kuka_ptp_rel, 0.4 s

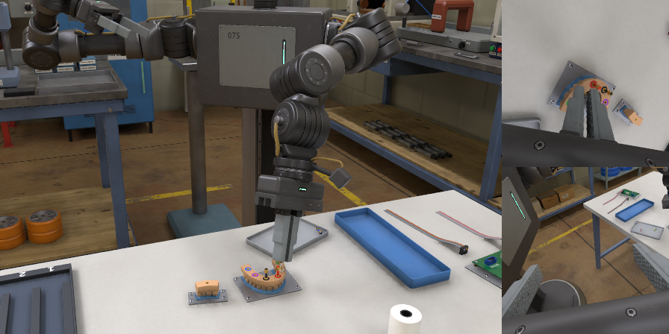R joints 76 64 -26 122 -65 51 -97, 378 -227 340, -8 90 -42, 99 13 10, 110. L joints 102 12 -122 49 -54 12 -169, 779 229 54, 41 -2 -91, 75 -55 35, 6. Torso joints 605. Camera 1465 377 480, -89 -26 -37, -28 96 0

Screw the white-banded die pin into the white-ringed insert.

R: PTP_REL {A1 -0.05, A2 0.10, A3 0.16, A4 0.17, A5 0.13, A6 0.04, A7 0.19}
L: PTP_REL {A1 3.39, A2 -1.55, A3 -11.09, A4 3.51, A5 8.14, A6 5.54, A7 -1.20}
L: GRIP(20.6)
